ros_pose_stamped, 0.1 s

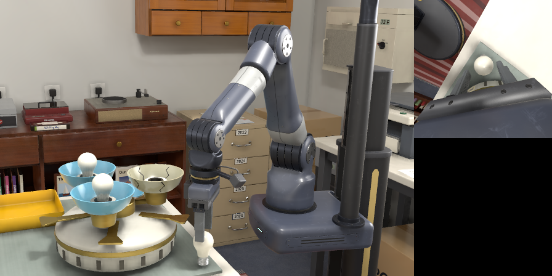R 390 327 99, 0 0 -100, 42 91 0, 62. Base. Camera 609 1423 606, -19 -95 -25, -98 19 2
pose: {position: {x: 0.3895, y: 0.3268, z: 0.0989}, orientation: {x: -0.217, y: -0.976, z: 0.001, w: 0.000}}
gripper: {position: 0.0623}
base: {forward: 0.0000, left: 0.0000, turn_left: 0.000}

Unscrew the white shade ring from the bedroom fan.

pose: {position: {x: 0.3928, y: 0.3232, z: 0.1493}, orientation: {x: -0.331, y: -0.944, z: 0.001, w: 0.001}}
